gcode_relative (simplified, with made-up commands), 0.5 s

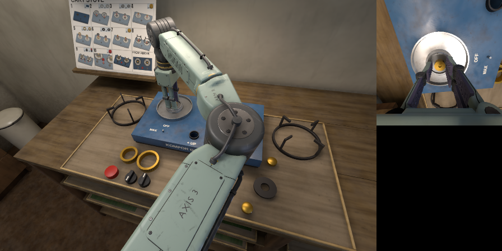R 750 331 111, 0 0 -100, -96 -26 0, 31. Base. Camera 390 -68 554, 49 46 -74, 62 -78 -8

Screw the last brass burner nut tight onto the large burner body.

G91 G1 X0.0 Y-0.2 Z-0.1 A0.1 B-0.3 C-12.8 S12.8
